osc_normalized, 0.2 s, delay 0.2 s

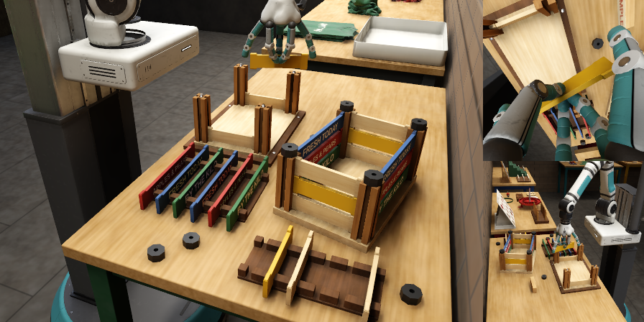R 401 204 228, 1 0 -100, 32 -95 1, 4, tips 0 -9 146, 89 -29 145, 6 9 146, -6 9 146, -90 -29 145. Base. Camera 722 -842 558, -32 80 -51, 93 38 0

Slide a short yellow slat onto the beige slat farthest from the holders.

[-0.149, 0.260, -0.024, -0.001, 0.001, -0.146, 0.95, 0.000, 0.000, 0.000, 0.000, 0.000, 0.000, 0.000, 0.000, 0.000, 0.000, 0.000, 0.000, 0.000, 0.000, 0.000, 0.000, 0.000, 0.000]
